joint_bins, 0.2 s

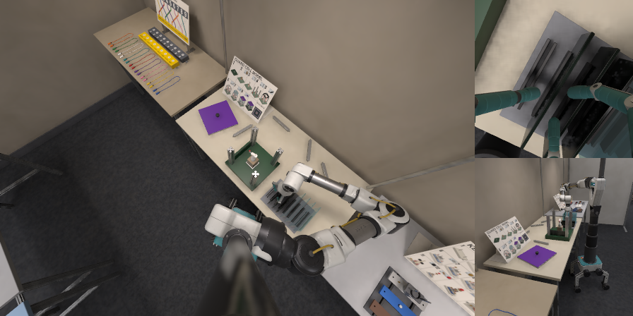R joints 77 52 -105 129 -113 76 14, 292 -147 926, 0 0 -100, -39 -92 0, 39, tips 0 -26 199, 23 13 199, -23 13 199. Torso joints 496. Base. Head 24 69. Camera 27 14 1995, 33 15 -93, 40 -92 0

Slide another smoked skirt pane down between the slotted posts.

123 126 126 124 122 125 128 47 128 131 128 125 127 128 131 127 128 128 128 128 128 128 128
